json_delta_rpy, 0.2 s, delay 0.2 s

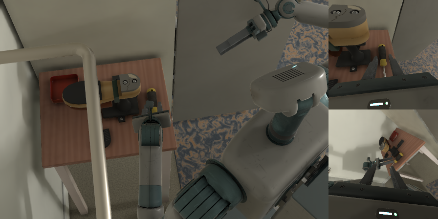R 443 -259 271, 29 87 -39, 19 -45 -87, 53. L 523 -8 60, 54 -53 -65, -57 -80 17, 41. Base. Camera -95 530 1586, 34 -33 -88, -68 -73 1

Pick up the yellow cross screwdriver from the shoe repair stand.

{"left": {"position": {"x": 0.1, "y": -0.2, "z": -10.1}, "rotation": {"roll": 0.1, "pitch": 0.1, "yaw": -0.5}}}
